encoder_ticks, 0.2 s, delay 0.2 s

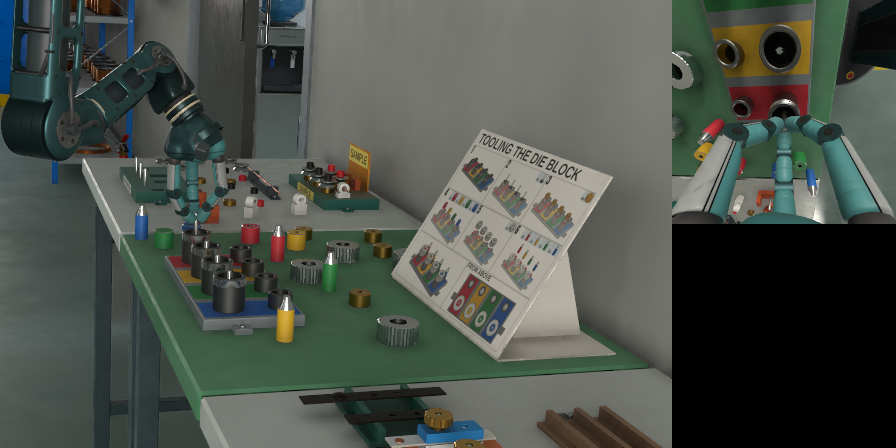R joints -47 -13 125 -41 -98 -110, 297 120 898, 6 2 -100, -83 55 -4, 2, tips 0 -9 152, 8 5 152, -7 4 152. Torso joints 766. Base. Camera -43 -1561 1296, 32 92 -23, 95 -31 6
1514,1897,3472,1577,935,799,2,0,-9,152,8,5,152,-7,4,152,766,0,0,2048

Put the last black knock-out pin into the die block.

1515,1892,3449,1579,956,817,3,0,4,144,-9,-5,140,10,-6,140,766,0,0,2048
